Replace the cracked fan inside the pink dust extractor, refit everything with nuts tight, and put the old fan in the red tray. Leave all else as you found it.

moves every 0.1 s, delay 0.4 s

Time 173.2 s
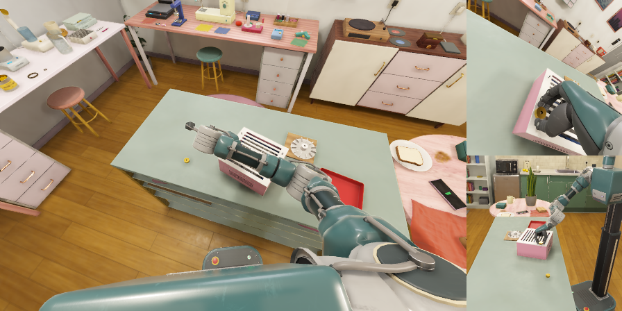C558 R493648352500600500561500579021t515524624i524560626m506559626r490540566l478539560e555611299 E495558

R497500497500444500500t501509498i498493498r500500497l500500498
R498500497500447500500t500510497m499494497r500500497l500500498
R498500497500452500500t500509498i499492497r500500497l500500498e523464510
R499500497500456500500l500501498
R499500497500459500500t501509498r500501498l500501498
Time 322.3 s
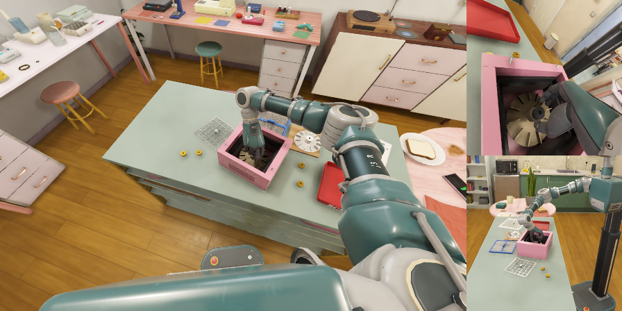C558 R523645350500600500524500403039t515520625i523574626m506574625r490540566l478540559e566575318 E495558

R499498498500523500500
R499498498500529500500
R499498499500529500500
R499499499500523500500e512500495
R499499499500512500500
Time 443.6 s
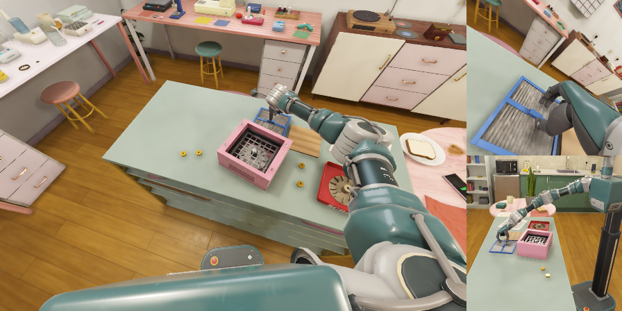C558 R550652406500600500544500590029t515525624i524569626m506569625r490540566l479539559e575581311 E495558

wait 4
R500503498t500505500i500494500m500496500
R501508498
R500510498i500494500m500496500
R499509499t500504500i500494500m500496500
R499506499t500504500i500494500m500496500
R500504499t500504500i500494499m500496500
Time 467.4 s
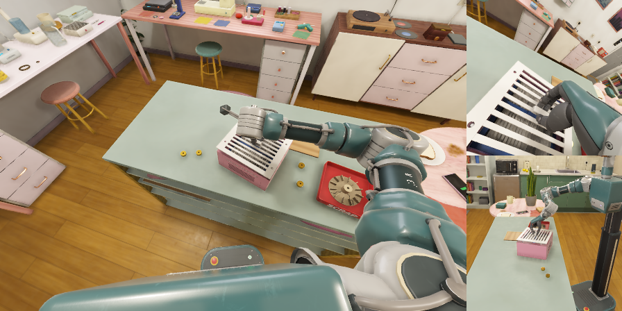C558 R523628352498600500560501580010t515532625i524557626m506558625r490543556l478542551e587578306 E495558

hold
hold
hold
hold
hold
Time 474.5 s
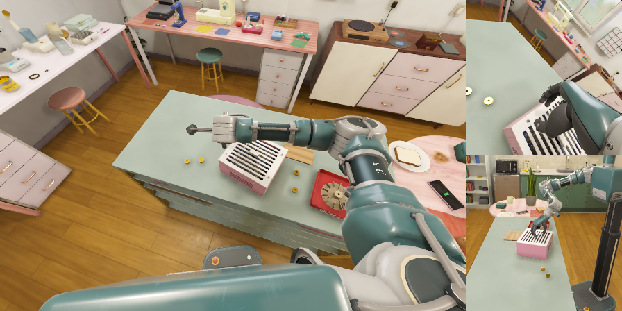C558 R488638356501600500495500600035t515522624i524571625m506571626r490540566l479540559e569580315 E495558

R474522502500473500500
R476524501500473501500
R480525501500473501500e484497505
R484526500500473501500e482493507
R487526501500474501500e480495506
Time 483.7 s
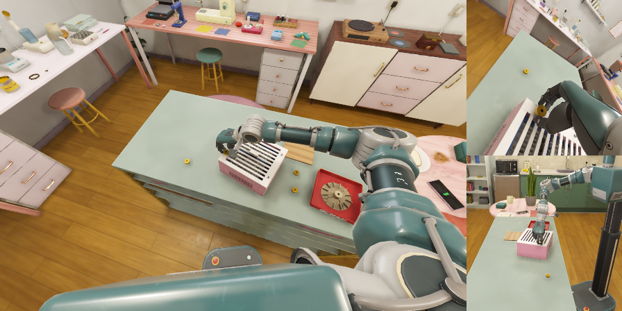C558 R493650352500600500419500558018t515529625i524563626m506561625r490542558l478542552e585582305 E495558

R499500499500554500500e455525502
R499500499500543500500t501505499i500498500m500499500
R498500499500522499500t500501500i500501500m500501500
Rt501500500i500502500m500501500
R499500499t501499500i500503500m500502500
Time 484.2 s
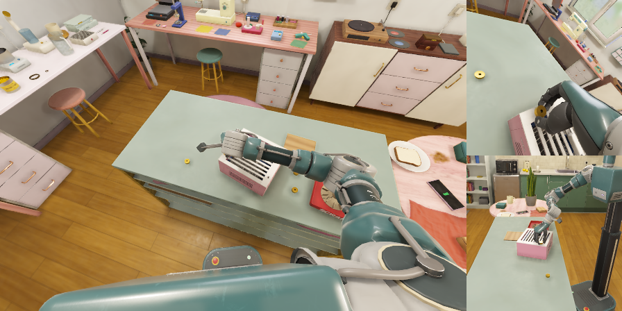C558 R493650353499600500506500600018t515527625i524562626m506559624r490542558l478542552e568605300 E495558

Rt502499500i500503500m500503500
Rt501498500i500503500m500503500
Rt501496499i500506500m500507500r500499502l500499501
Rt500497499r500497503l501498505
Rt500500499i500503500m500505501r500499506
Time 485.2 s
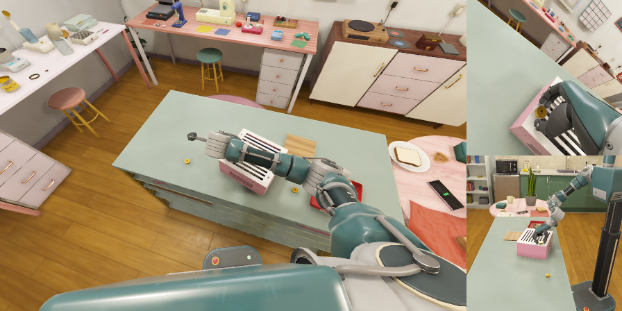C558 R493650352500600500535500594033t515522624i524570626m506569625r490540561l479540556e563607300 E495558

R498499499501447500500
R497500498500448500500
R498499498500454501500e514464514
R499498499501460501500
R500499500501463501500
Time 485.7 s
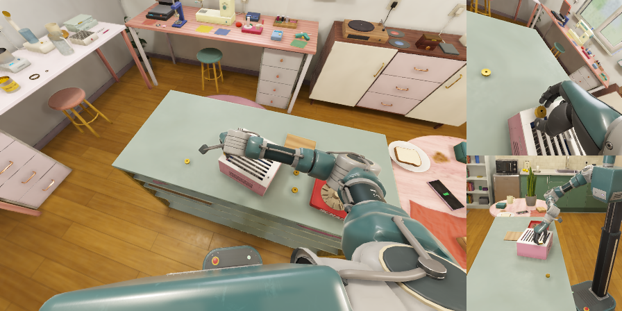C558 R492650352501600500458501591031t515523624i524570626m506569626r490540566l478539559e581594301 E495558

R499499499500464500500
R499499499500464500500
R499499499500462500500
R498499498501458500500
R498499498501454500500
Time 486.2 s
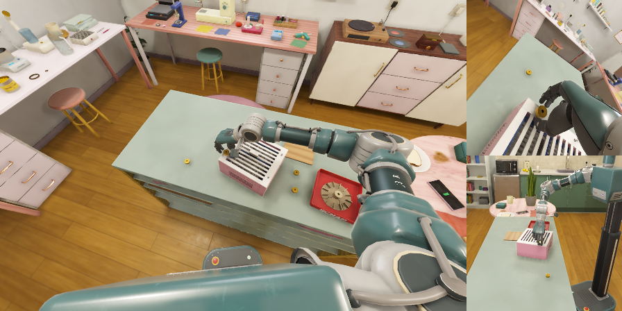C558 R492650352501600500409501541031t515523624i524570626m506569626r490540566l478539559e584582306 E495558

R499499498500450500500
R499499498500448500500
R499499498500447500500e448493519
R500500498501447499500
R500499499501447499500e446487514
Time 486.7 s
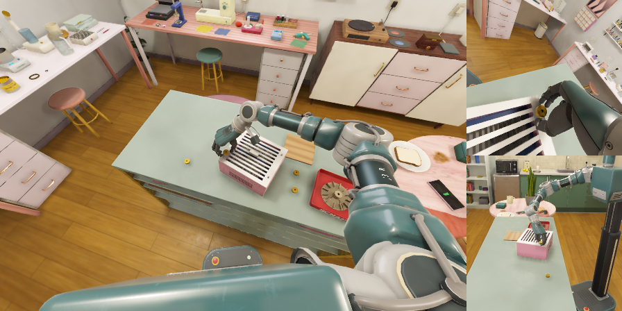C558 R492650352500600500408500460031t515523624i524570626m506569626r490540566l478539559e569583314 E495558

R500500498501446499500t500502500i500497500m501497500
R501499499501446499500t500505500i500494500m501495500
R501499499501449498500i500494500m500494500e463490503
R501499500501466498500t499505500i500494500m500494500
R500500499501485499500t499500500i500494500m500494500
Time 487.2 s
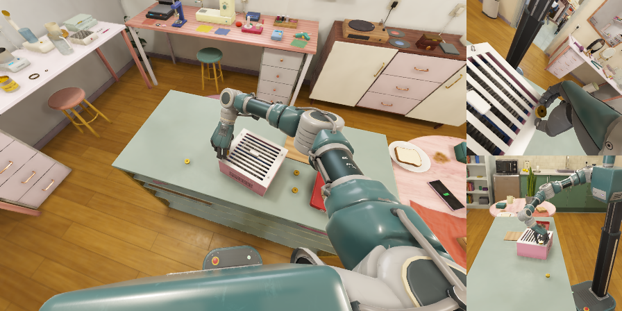C558 R492649352499600499481499402031t515523624i524570626m506569626r490540566l478539559e544578321 E495558

Ri500498500m500497500
Rt500506499i499497499m500498499
R500500500t501512497i499496498m500498498r500500498l501500498
R500500500t502515496i499494498m500496497r500500497
Rt502513497l501500497
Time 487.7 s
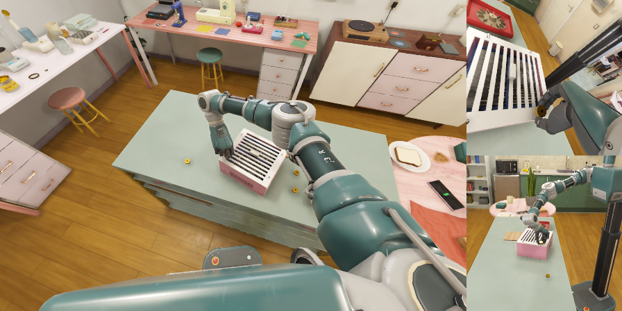C558 R493649352500600499540499409021t515526625i524562626m507561626r490540566l478539559e535575322 E495558

Rt502511497m499494498r500500497
R500499499500510500500r500500497l501500498
R500500499500530500500t503511497r500500497l500500498
R500500499500546500500e526507498
R500500499500553500500m500495498r500500497l500500498
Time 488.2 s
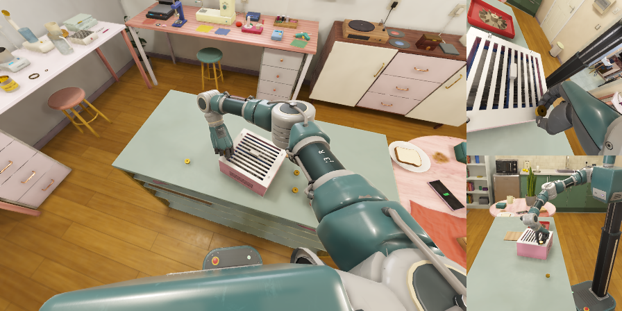C558 R493649352500600500540500409019t514529624i524563626m507562625r490540563l479539557e535575322 E495558

R499500499500554500500
R499500499500553501500r500501497l500501498e549508490
R499500499500553501500
R499500499500554501500
R499500499500553501500i499493498r499501499l500501499e548502482
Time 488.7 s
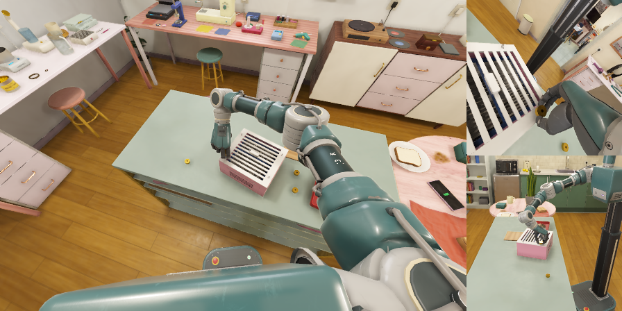C558 R493649352500600500484500401018t515529624i524563626m506562625r490540559l479540554e545578321 E495558

R499500499500552501500
R499500499500549501500
R499500499500544501500r500502499e526490490
R499500499500539501500e518494492
R498500499499536501500e513511487
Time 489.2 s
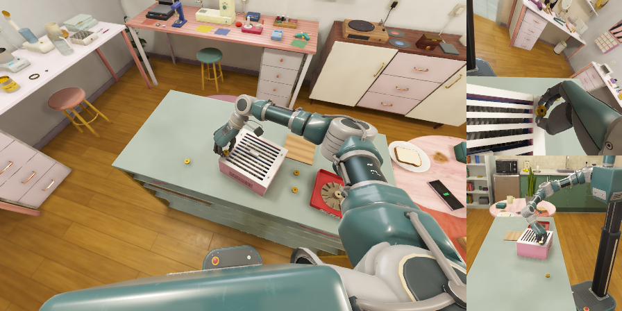C558 R492650352501600500406501466018t515529624i524563626m506562625r490541556l478541551e575580312 E495558

R498500498499536501500e509530480
R498500499500538501500e502542475
R499499499500542500500e493551471
R499499500500548500500
R499500500500553500500
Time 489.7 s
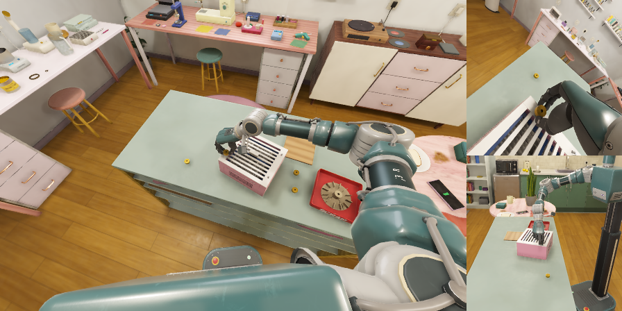C558 R492650352500600499408501539018t515528624i524562626m506561625r490543556l478541551e584583305 E495558

R499499500500554500500
R499499500500554500500
R500499501500553500500m500498499
R499499500500540499500t501506499i499498499m500499500
R499499500500520499500t500501500i500501500m500501500
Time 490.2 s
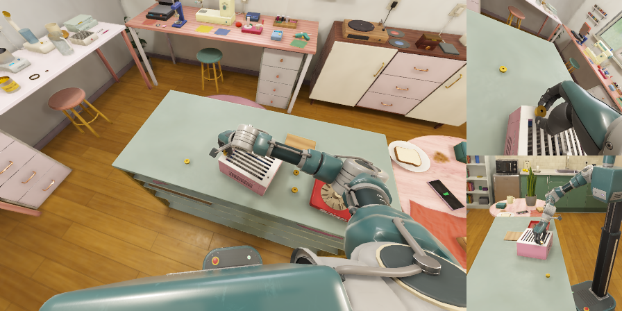C558 R492650353499600499468500595018t515528624i524562626m506560625r490543556l478541551e575606296 E495558

R499499500500507499500t501500500i500502500m500501500
Rt502500500i501503501m500502500
R499500499499487499500t502500499i500503500m500503500
R498500499500466499500t502499499i500504500m500504500e533485502
R499500499500452499500t501497499i500507499m500507500r500499502l501498502
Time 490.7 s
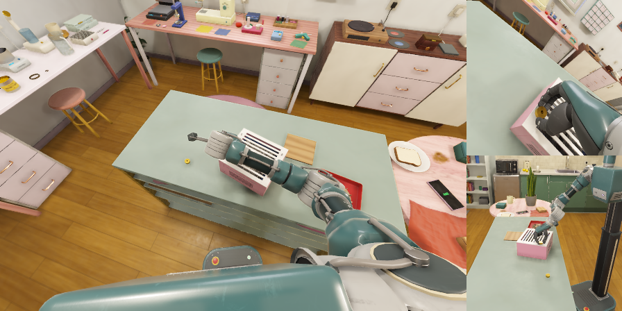C558 R493650353499600501533500594021t513525625i524561625m506561625r490543556l478541551e560613295 E495558

R500500498500447500500i500505500r500498506l501498505
R499499498500446500500t500499500r500498504l500498505
R498499498500446500500t500502500r500497504
R497499498500451500500r500498504l500500502e522460518
R498499498500457501500l501500502e514453525
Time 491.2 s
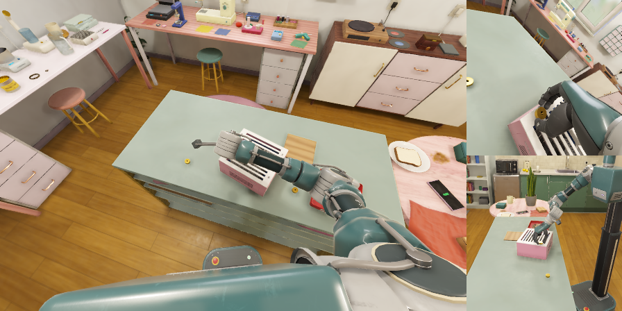C558 R493650353501600500494500600029t515522624i524567625m506566625r490543556l478541552e571608295 E495558

R500499499500462501500t500501501e506456524
R501499499500463500500r500501502l500500502
R500499499500463500500
R498499498500462500500l500500501
R498499498500458500500
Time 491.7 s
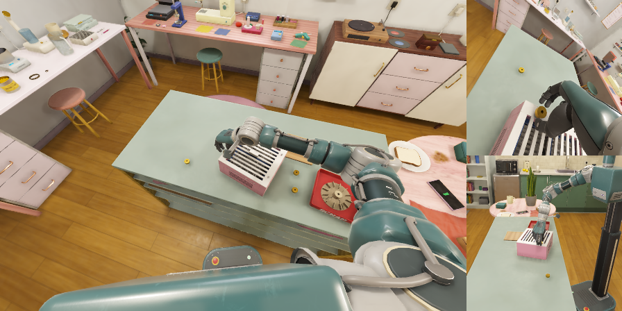C558 R492650352501600500417501556032t515523624i524570625m506569625r490539564l478539557e584590302 E495558

R498499498500452500500
R498499498500449500500
R499499498501448500500e455496520
R500500498501447500500
R500499499500446499500
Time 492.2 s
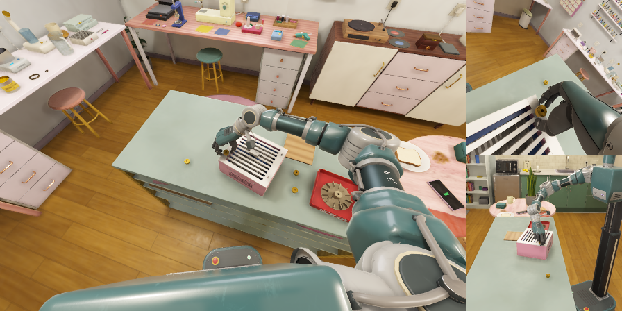C558 R492650352501600500402501480031t515524625i524570625m506569625r490540566l478539559e574584311 E495558

R500500498500446499500e445487515
R500499498501447499500t500503500i500498500m500499501
R501499499501447499500t500506500i500495500m500496501
R501500499501448499500t500506500i500495500m500495500e462490503
R500500499501464499500t500506500i500495500m500494500
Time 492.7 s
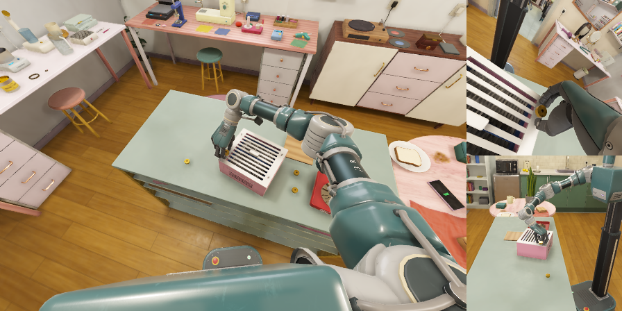C558 R492649352499600499461499408031t515524625i524570625m506569625r490540566l478539559e549580320 E495558

R500499499501484499500t499500500i500495500m500494500
Rt499500499i500494500m500494500
Rt499507498i499499499m500499499
Rt500513497i499498499m500498498r500500498l501501498
Rr500500497
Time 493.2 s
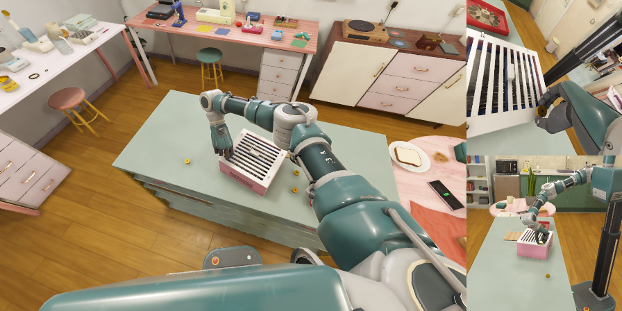C558 R493649352499600499537500407021t516528625i524564626m506564626r490540566l478539559e536576322 E495558

R500500499500501499500i499497499m500496498r500500497l501500497
R499500498500517499500i499496499r500500497l500500498
R499500498500538500500r500500497l500500498
R499501498500549501500m500495498r500500497l500500498e531509497
R499500498500552501500t501511497r500500497l501501498
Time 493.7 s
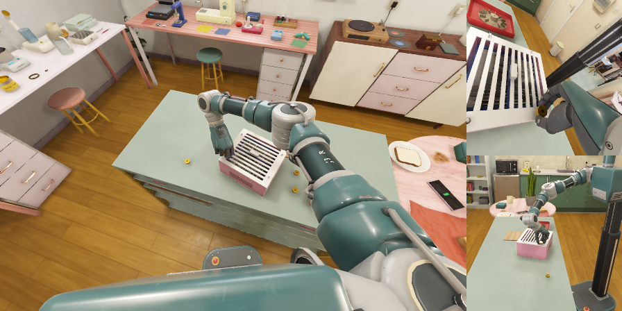C558 R493649352500600500540500408019t516529625i524563626m506564626r490540563l479540557e535576322 E495558

R498500499500552500500t502512497i499495499m500494498l500501498
R498500499500552500500t502513497r500501498l500501498e548508489
R498500499500552500500i499495498l500501498
R498500499500553501500r499501498
R498501500500553501500e546502481
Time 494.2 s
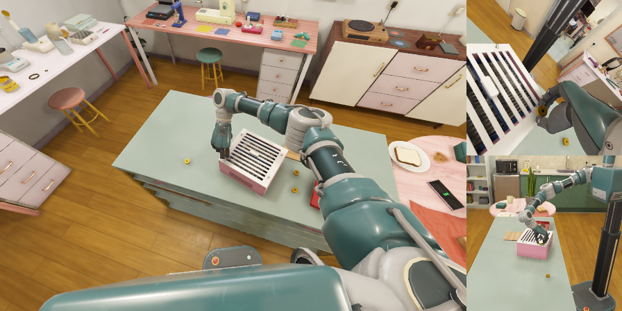C558 R493650352500600500477500403019t515529625i524563625m506564625r490540559l479540554e547579320 E495558

R498500500500552501500
R498500501500546501500r500502499
R498500501500540501500
R498500501500537501500
R498500500500537501500e512512486
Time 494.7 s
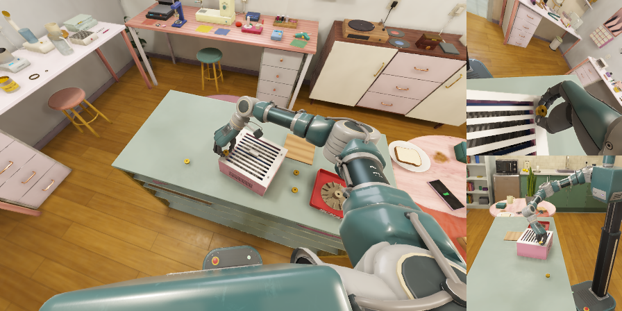C558 R492650352501600500404501473019t516530625i524563625m506563625r490541557l479541552e576581311 E495558

R498500500500537501500e506532479
R498500501500539500500e498545474
R499500502500544500500e489546476
R500500502500549500500
R500500502500551500500
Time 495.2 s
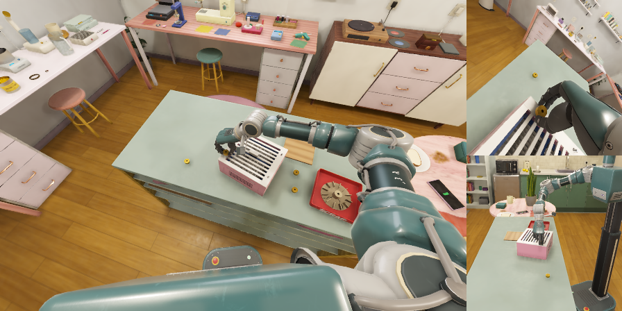C558 R492650352500600499410500544019t516529625i523562625m506563625r490543556l479541551e584586304 E495558

R500500502500553499500
R500500502500554499500e457526499
R501500502500550499500t501511497i500498499m500497498
R501500501500532499500t501504499i500499500m500499500
R501500501500514499500t501500500i500501500m500501500
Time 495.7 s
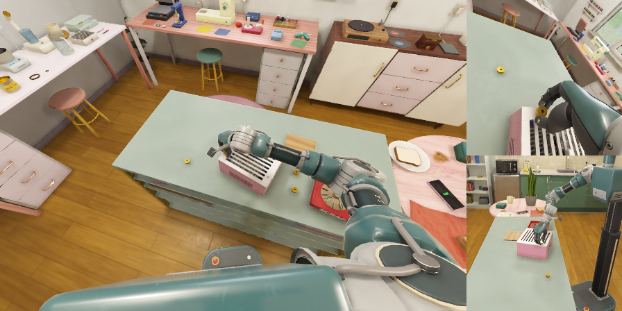C558 R492650353499600499473500596019t516528625i523562625m506562625r490543556l479541551e574606296 E495558

Rt501500500i500502500m500502500
R500500500500498498500t501500500i500503500m500503500
R499500499500480498500t501500499i500504500m500503500
R499500499500460499500t501497499i500507500m500505500r500499501l500499501e537482501
R500500499500449499500t500498499i500505501m500505500r500499502l500499504
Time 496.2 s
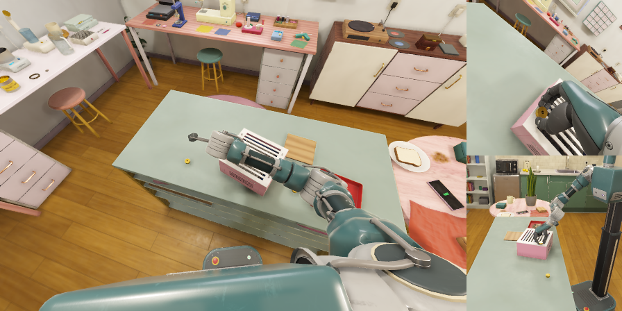C558 R493650353498600501531500595022t514525625i523561624m506563625r490543556l479541551e562612295 E495558

R500499499500447499500r500498506l500499503
R499499498500448500500t499501499r500499504l501498503
R498500498500450500500t499501500i500501500l501498503e525466512
R498500498501454500500t500501500r500500502l501499503e517459520
R499499499501460501500e509454525
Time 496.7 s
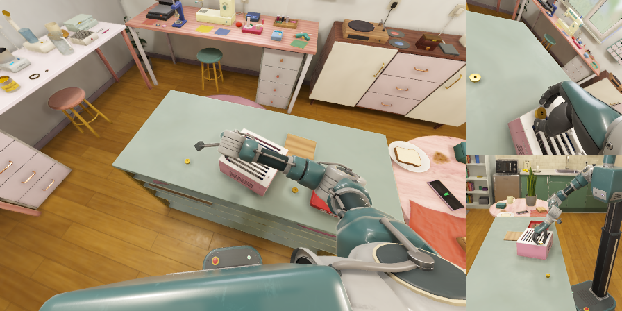C558 R493650353500600500483500599032t516522625i523569625m506569625r490542557l478541553e574606296 E495558

R500499499500463500500t500501500r500500502l500500502e501461522
R501499500500464500500r500500502
R499499499500464500500r500500502
R499500498500463500500r500500502l500501501
R498499498500457500500
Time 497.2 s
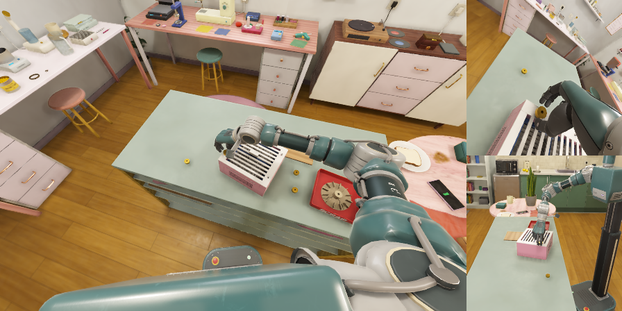C558 R492650352500600500414500551032t515523624i523570625m506570625r490541563l479539558e584587303 E495558

R499499498500450500500
R498499498501447500500
R499500498501447499500e451495520
R499499498500447499500
R500499499500447499500e446488516
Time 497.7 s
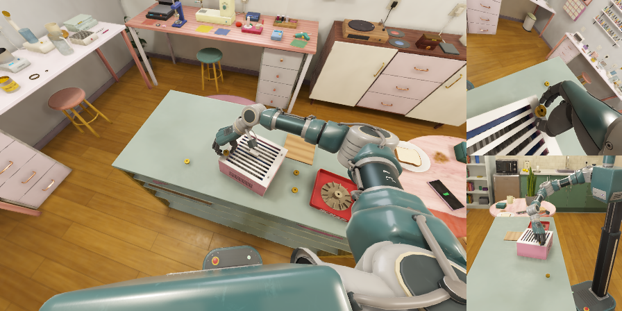C558 R492650352500600500401500483031t515524624i523570625m506570625r490541566l478539560e577583310 E495558

R500500498501447499500
R501499499501447499500t500503500i500497500m500497500e452487508
R501500499501447498500t500504500i500495500m500495500
R501500500501452498500t500504500i500495500
R501500499501470499500t500504500i500495500m500495500
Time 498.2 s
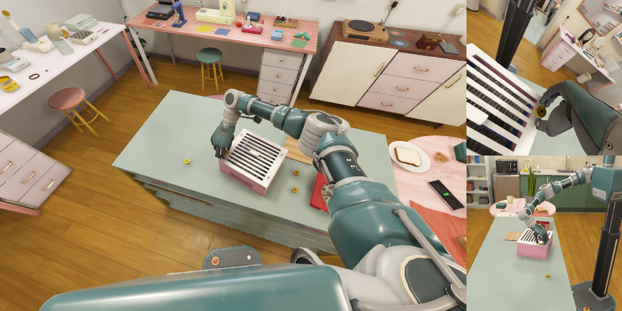C558 R492650352499600499458499409031t515524624i523570625m506570625r490541566l478539560e552581319 E495558

R501499499501489499500t500504500i500495500m500495500
Rt500499500i500500499m500495500
Rt500503499i500499499m500499499
Rt501508498i500497499m500498498r500500498l501500498
Rt501513497i499494499m500496498r500500497
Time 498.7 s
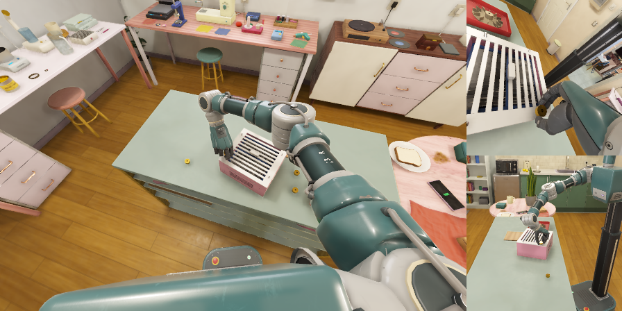C558 R493649352499600499539500408022t515528624i524565626m506565625r490541566l478539560e535576322 E495558

R500500499500505500500t501508498i499496499m500497498l501500497
R500500499500523500500r500500497
R499500498500542500500m500496498r500500497l500500498e521505499
R499500498500551500500m500496499r500500497l500500498
R499500499500552501500t502508498i499496499r500500497l500500498
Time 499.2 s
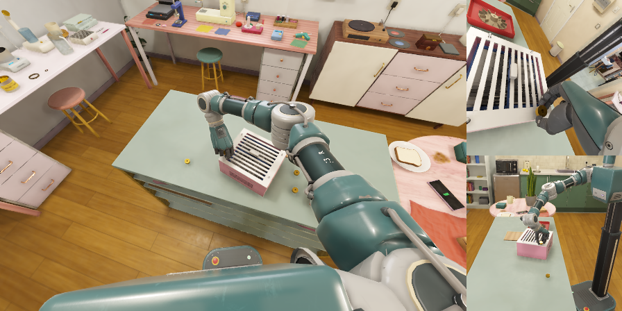C558 R493649352500600500539500408019t515530624i524563625m506564625r490541564l479539558e535576322 E495558

R498500499500552501500t502509498i499495499m500495499l501501498e547509491
R498500499500553500500t502510498r500501497l500501498
R498500499500553501500l500501498
R498500500500552501500e548503482
R498500500500552501500r499501499l500501499
